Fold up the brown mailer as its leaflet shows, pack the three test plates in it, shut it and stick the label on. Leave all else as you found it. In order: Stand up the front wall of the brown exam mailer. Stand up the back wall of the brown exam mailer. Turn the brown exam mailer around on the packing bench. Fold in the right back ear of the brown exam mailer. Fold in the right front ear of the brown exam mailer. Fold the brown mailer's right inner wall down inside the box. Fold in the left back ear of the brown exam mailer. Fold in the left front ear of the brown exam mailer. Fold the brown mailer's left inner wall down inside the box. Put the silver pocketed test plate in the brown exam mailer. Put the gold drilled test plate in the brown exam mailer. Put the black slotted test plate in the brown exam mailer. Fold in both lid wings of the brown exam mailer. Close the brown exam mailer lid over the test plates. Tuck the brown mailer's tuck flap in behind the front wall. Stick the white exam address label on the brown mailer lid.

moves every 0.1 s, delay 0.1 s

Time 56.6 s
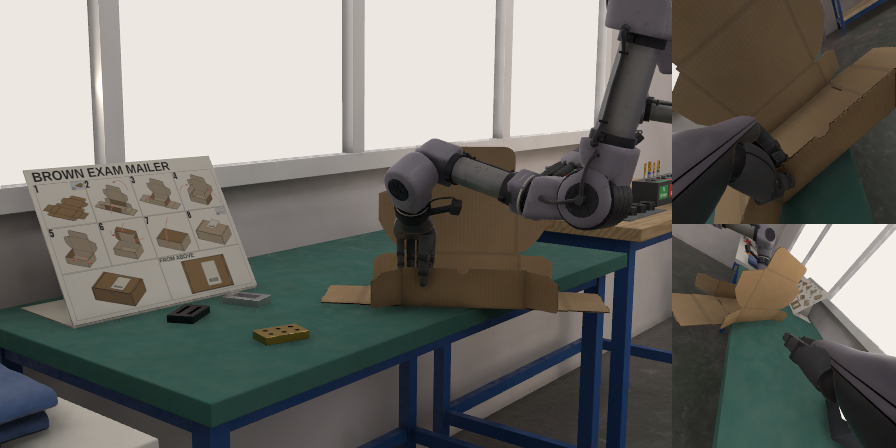C509 R638569751493600498404493474029t555604574i530643597m505654602r480644598l456622585e730522713 L541593650500600497487497401000t515461624i521449625m505449625r489451622l472452609e604548583

L508501471500477500500
L510501473500477500500
L512500474500476500500
L512500477500477501500
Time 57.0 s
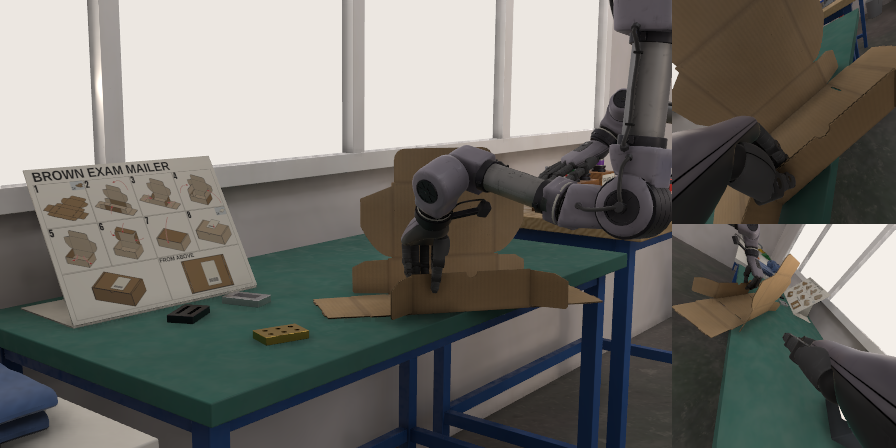C509 R638569751494600498404493474029t555604574i530643597m505654602r480644598l456622585e730522713 L545593638501600497520497402000t515461624i521449625m505449625r489451622l472452609e615548570

L513500478500477501500
L513500481500477500500
L514500482500477500500m500510494r500506497l500501499
L514501484499477500500
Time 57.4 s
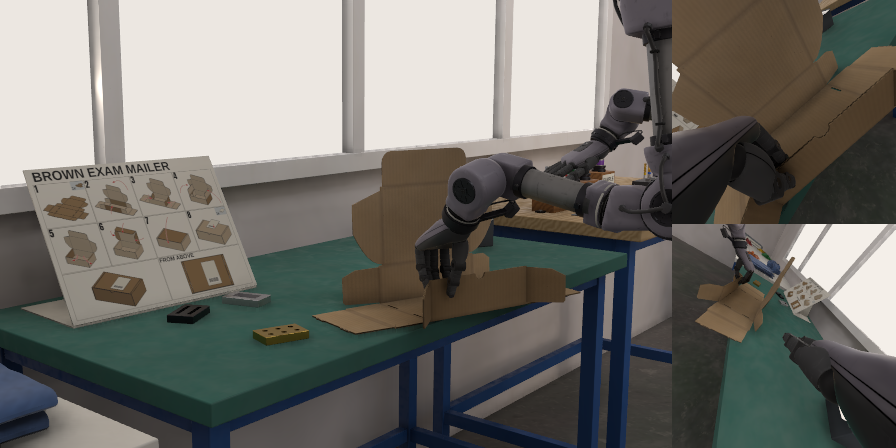C509 R638569751494600498404493474029t555604574i530643597m505654602r480644598l456622585e730522713 L551593630502600498552497414000t515461624i521449625m505449625r489451622l472452609e630546566

L511501487499482500500
L505500495500491500500
Lt506466481l499499500
hold
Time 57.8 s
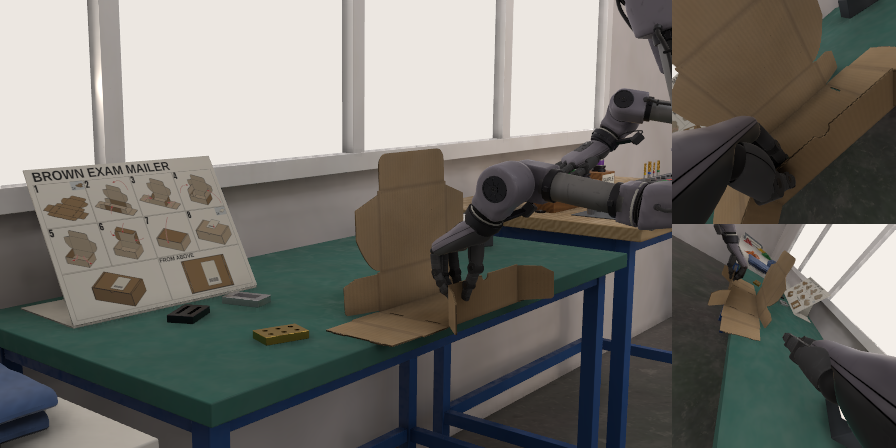C509 R639569751494600498404493474029t555604574i530643597m505654602r480644598l456622585e730522713 L554593626503600498568497427000t515461624i521449625m505450625r489451622l472453608e637545567

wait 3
Lt503474488i499516492m500507496r500504498
Lt501491497i500506498m500503499r500501499
Lt500501500i500499500m500499500r500499500
Ll500499500
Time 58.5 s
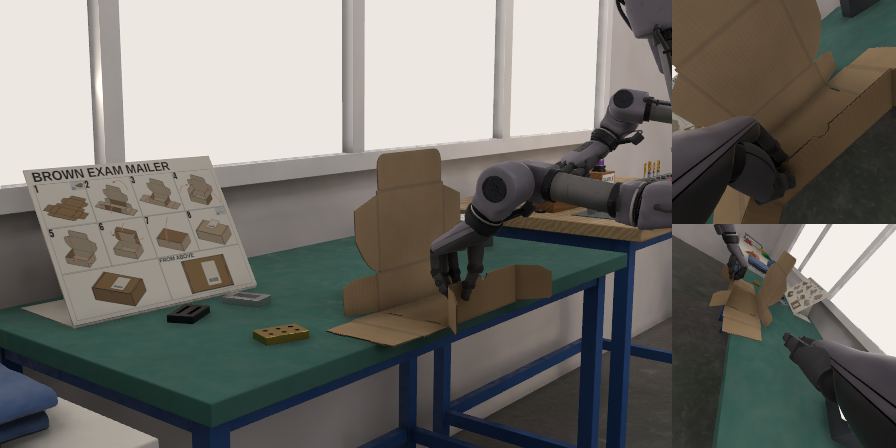C509 R638569751494600498404493474029t555604574i530643597m505654602r480644598l456622585e730522713 L554593626503600498568497427000t516462624i521448625m505449625r489451622l472452608e637545567

Li500499500r500499500l500498500
Lt500500499m500499500r500499500
Lt500502500i500497500m500497500r500497500l499497500
Lt500506500i501491500m500491500r499492500l498492500
Lt500509500i501489499m500489500r499486500l498489501
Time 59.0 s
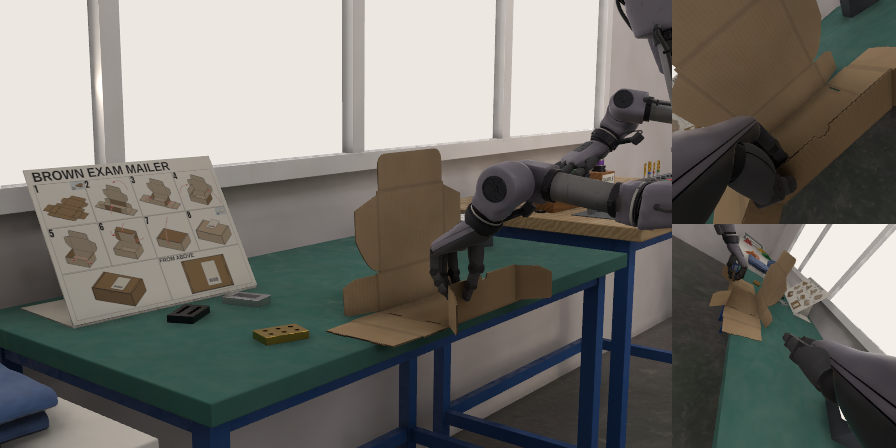C509 R638569751494600498404493474029t555604574i530643597m505654602r480644598l456622585e730522713 L554593626503600498568497427004t516465624i521445625m505446625r489448622l471449608e637545567

Li501491500m500490500r499491500
Lt499504500r499492500l498492501
Ll499493500
hold
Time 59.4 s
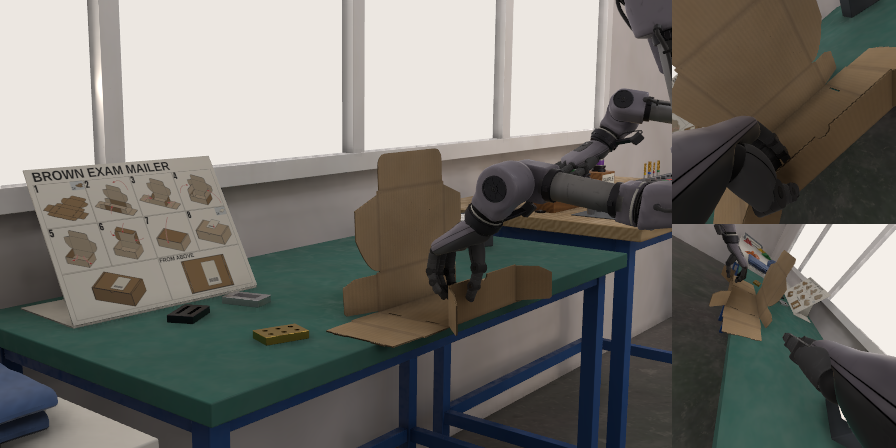C509 R638569751494600498404493474029t555604574i530643597m505654602r480644598l456622585e730522713 L554593626503600498568497427023t515473624i522434625m505435625r488435622l469437609e637545567

hold
hold
hold
L500498499t500502500i500498500m500498500r500498500l500498500
L500487499
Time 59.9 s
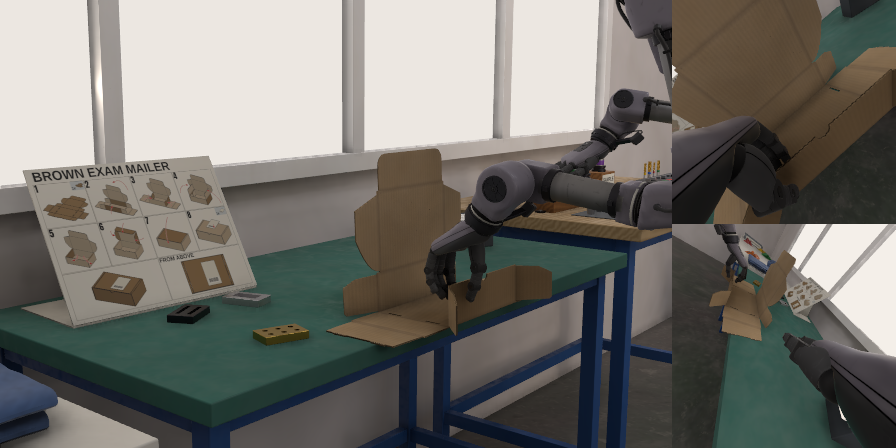C509 R638569751494600498404493474029t555604574i530643597m505654602r480644598l456622585e730522713 L554593626503600498568497427024t515473624i522434625m505434625r487434622l468433609e637545567

L500474500i500498500m500498500
L500469500t500503500i500497500m500497500r500497500l499497500
L500470499t500502500r500498500l500498500
L499475497t500504500i500496500m500496500r500496500l499496500
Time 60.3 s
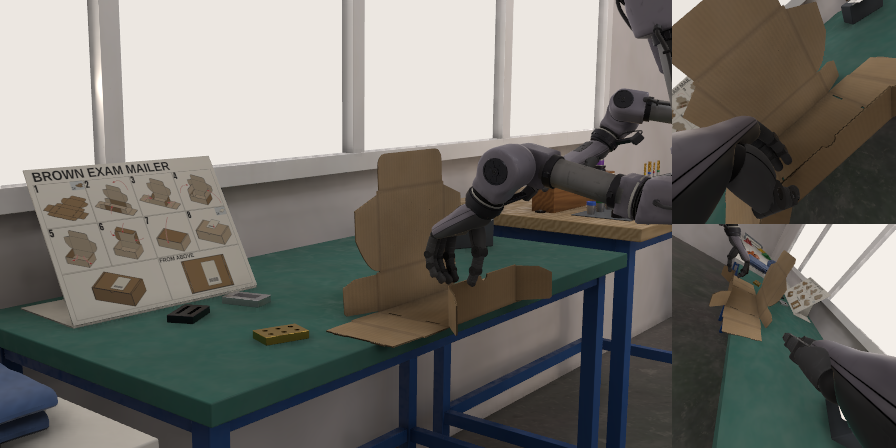C509 R638569751494600498404493474029t555604574i530643597m505654602r480644598l456622585e730522713 L554583625502600498568497427030t515476624i522431625m505431625r487430622l467430609e637545568

L498478495t500502500i500498500m500498500r500498500l500498500
L498480495t500505500i500496500m500496500r500496500l499496500
L499482495i500496500m500496500r500497500l499497500
L500489497m500497500r500497500
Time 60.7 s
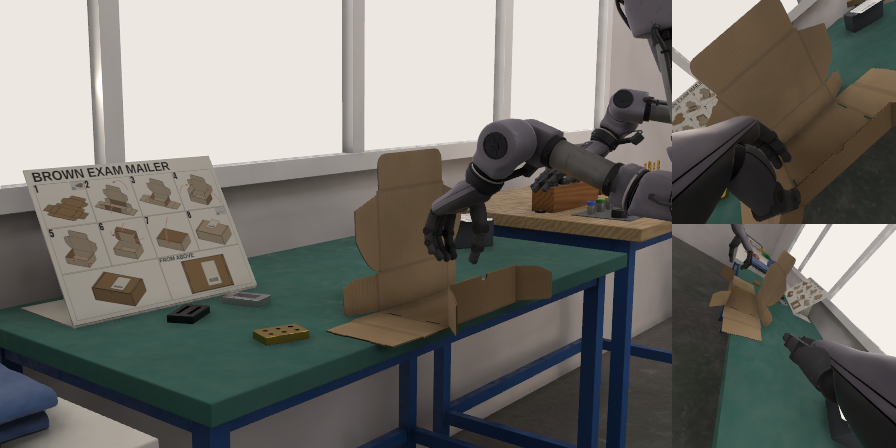C509 R638569751494600498404493474029t555604574i530643597m505654602r480644598l456622585e730522713 L554574623502600498568497427038t515480624i523427625m505427625r487427622l466426609e634545565

Li500499500
hold
hold
B500501500
B501508500
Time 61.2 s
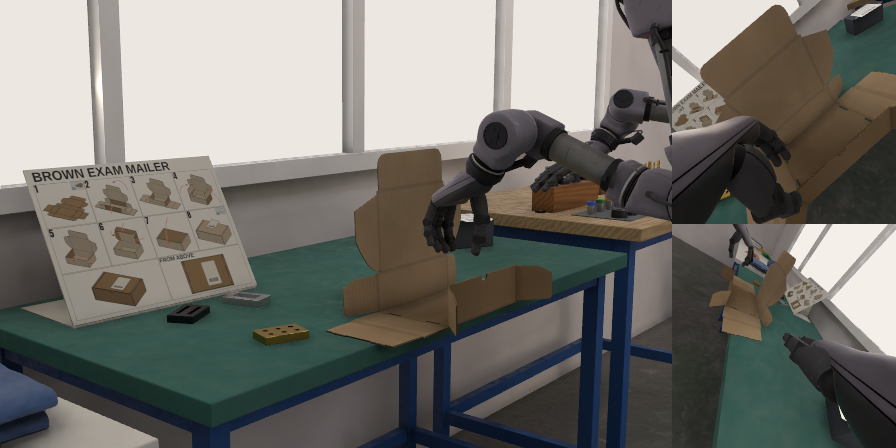C509 R638569751494600498404493474029t555604574i530643597m505654602r480644598l456622585e730522713 L554572623503600498568497427042t514481624i523425625m505425625r487424622l466425609e634545565

B502522500
B503537500
B504550500
B505558500
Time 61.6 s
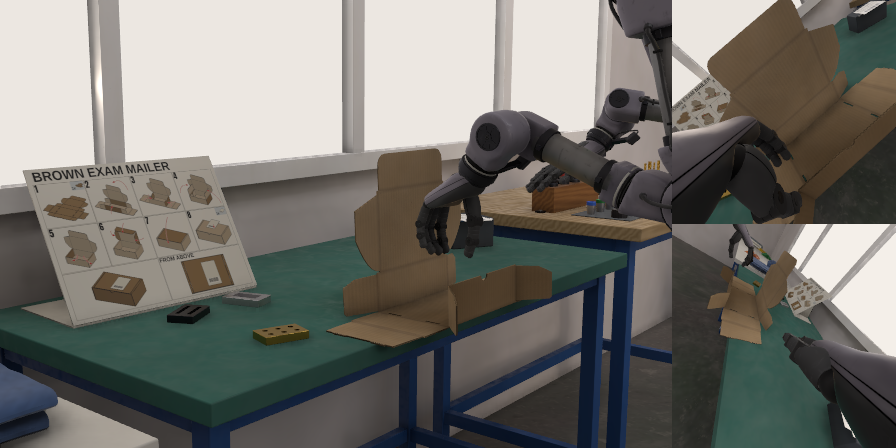C509 R631569744494600498404493474029t555604574i530643597m505654602r480644598l456622585e720522703 L546572616503600498568497427042t515481624i523425625m505425625r487424622l466425609e624545556

B506561500
B505557500
B504551500
B503540500
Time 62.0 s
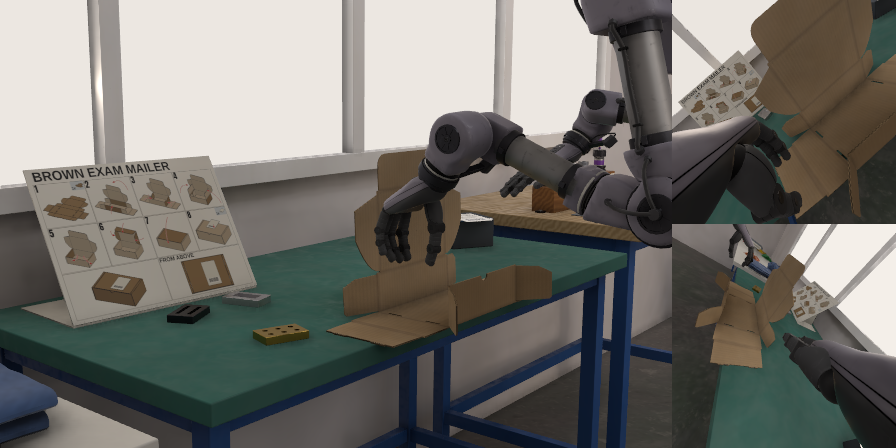C509 R613569726493600498404493474029t555604574i530643597m505654602r480644598l456622585e703522687 L528572598503600498568497427042t515481624i523425625m505425625r487424622l466425609e607545539

B503526500
hold
hold
L502501502
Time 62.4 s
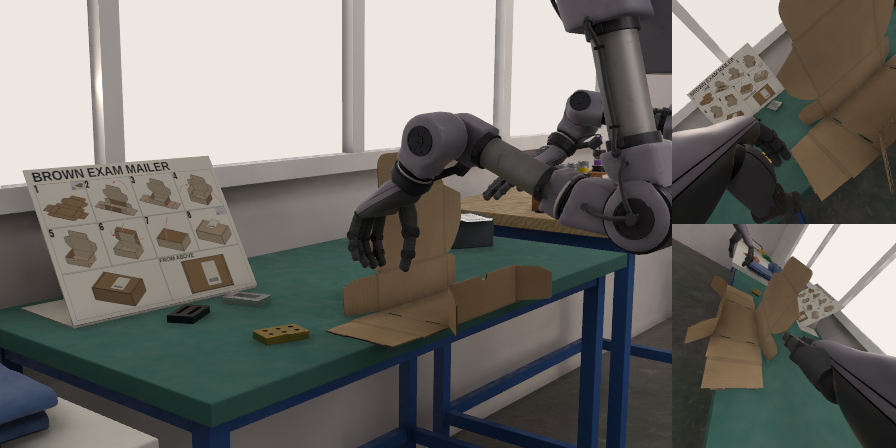C509 R606569720494600498404493474029t555604574i530643597m505654602r480644598l456622585e698522682 L521572592503600498568497427042t515482624i523425625m505425625r487424622l466425609e602545534

hold
hold
hold
hold
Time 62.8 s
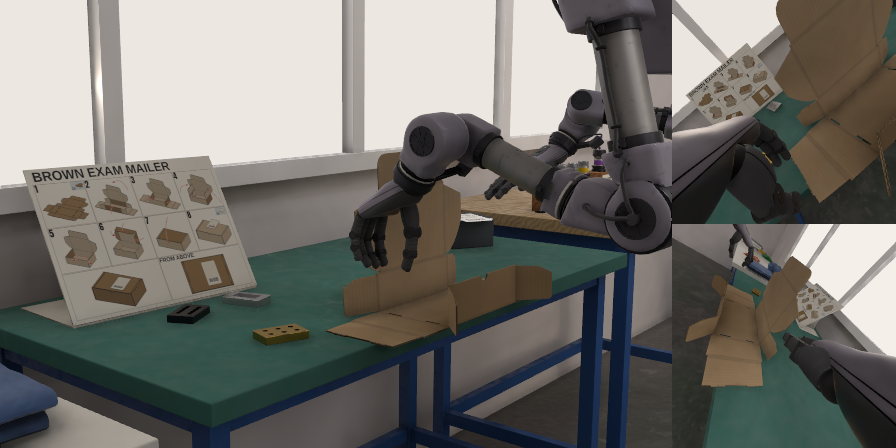C509 R607569720494600498404493474029t555604574i530643597m505654602r480644598l456622585e698522682 L522572592503600498568497427042t515482624i523425625m505425625r487424622l466425609e602545534

hold
hold
R500503500 L500503500
R500509500e500509500 L500509500e500509500
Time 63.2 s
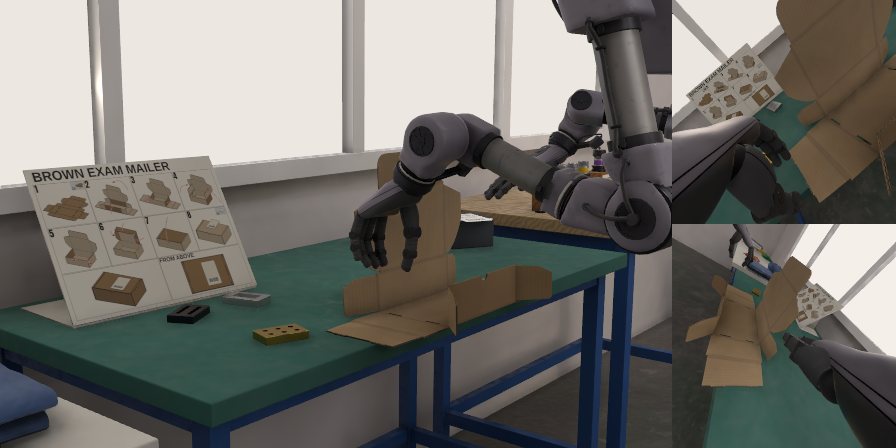C509 R607569720494600498404493474029t555604574i530643597m505654602r480644598l456622585e698523682 L522572592503600498568497427042t515482624i523425625m505425625r487424622l466425609e602545534

R500516500e501516501 L500516500e500518500
R500517500e501518502 L500517500e499520501
R500511500e501512501 L500511500e500513500
hold
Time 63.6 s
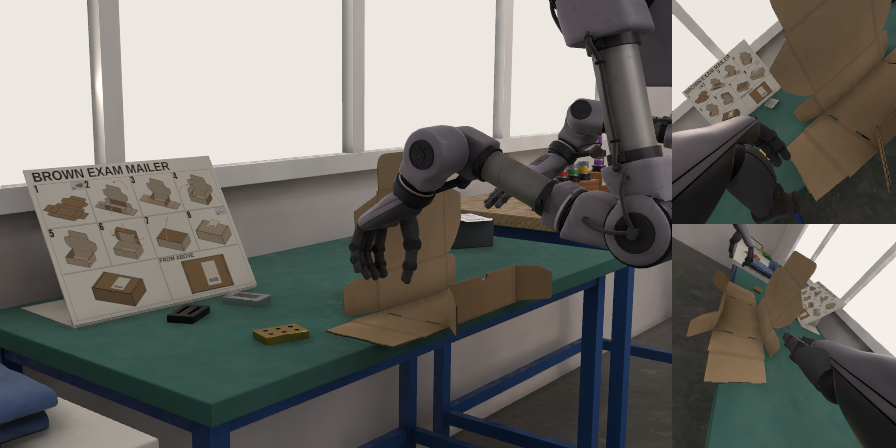C509 R607575720494600498404493474029t555604574i530643597m505654602r480644598l456622585e698529682 L522578592503600498568497427042t515482624i523425625m505425625r487424622l466425609e602552534

hold
hold
R500501500 L500501500
hold
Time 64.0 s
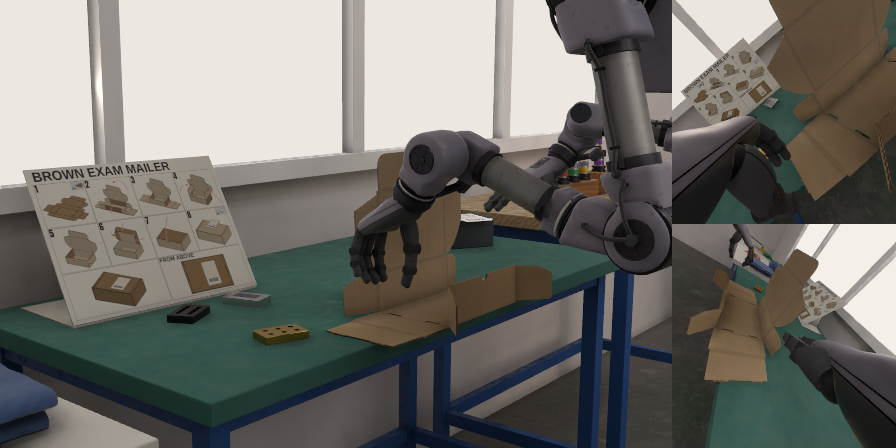C509 R607575720494600498404493474029t555604574i530643597m505654602r480644598l456622585e698529682 L522579592503600498568497427042t515482624i523425625m505425625r487424622l466425609e602552534

Ri500499501m500499501
Rt501495506i499494507m500483514r501493507l500499501
Rt497488513i498482516m500427523r505454523l504484513
Rt489482517i497477518m500394488r509407505l513439516
